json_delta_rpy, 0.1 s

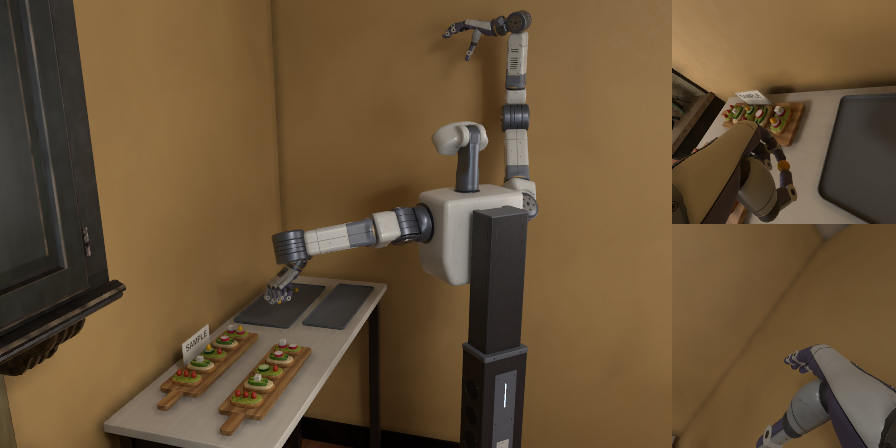R 376 -178 955, 58 37 -72, 63 36 69, 96, tips 15 -12 123, 21 106 124, 4 106 125, -13 107 122, -28 104 102. L 404 516 100, 1 0 -100, 10 -100 0, 4, tips 18 -33 106, 18 -59 108, 6 -45 64, -10 -42 57, -22 -41 52. Base. Camera -1402 1080 871, 89 -39 -25, -41 -91 -2

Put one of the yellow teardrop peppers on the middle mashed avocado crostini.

{"left": {"position": {"x": -25.7, "y": 12.5, "z": 0.1}, "rotation": {"roll": -0.1, "pitch": -0.1, "yaw": 3.6}, "grip": 0.00}}
